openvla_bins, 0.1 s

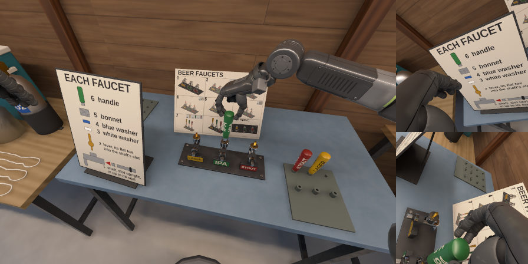R 103 -58 557, 1 71 71, -84 -38 39, 31, tips 14 24 124, 24 71 125, 6 70 124, -10 41 58, -22 41 53. L -323 -20 294, 0 70 71, 16 70 -69, 96, tips 15 12 123, 21 -106 124, 4 -106 125, -13 -107 122, -28 -104 102. Base. Head -9 45. Camera 619, 0 -70 -71

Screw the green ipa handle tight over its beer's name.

129 128 128 127 104 104 85 128 128 128 128 128 128 128 128 128 128 128 128 128 128 128 128 128 128 128 128 128 255 128 128 128 128 128 128 128 128 128 128 128 128 128 128 128 128 128 128 128 128
